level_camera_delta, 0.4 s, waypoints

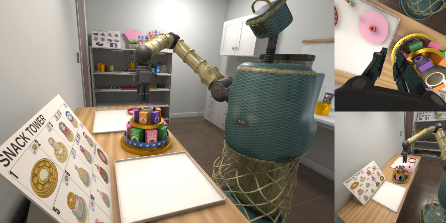R -118 217 935, 0 100 -1, 41 -1 -91, 27. Camera 400, 1 29 96, 100 -5 0

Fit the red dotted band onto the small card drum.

R461526578501444501501
